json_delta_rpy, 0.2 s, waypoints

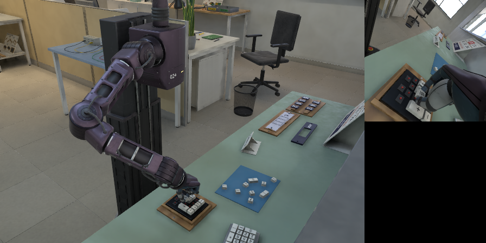R 338 -283 815, 1 3 -100, 15 99 3, 6, tips 13 26 105, 13 51 105, 6 37 59, -9 34 53, -18 33 47. Base. Camera 735 -940 1502, -47 75 -47, 85 53 1

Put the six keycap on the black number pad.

{"arm": {"position": {"x": 0.1, "y": -0.9, "z": -6.3}, "rotation": {"roll": 0.0, "pitch": 0.0, "yaw": 1.6}, "grip": 0.00, "thumb": {"thumb_x": 0.4, "thumb_y": 3.6, "thumb_z": -0.9}, "index": {"index_x": 0.1, "index_y": -3.1, "index_z": -0.9}, "middle": {"middle_x": -0.1, "middle_y": -0.2, "middle_z": 0.6}, "ring": {"ring_x": -0.1, "ring_y": 0.1, "ring_z": -0.2}, "little": {"little_x": 0.6, "little_y": 0.0, "little_z": 0.5}}}
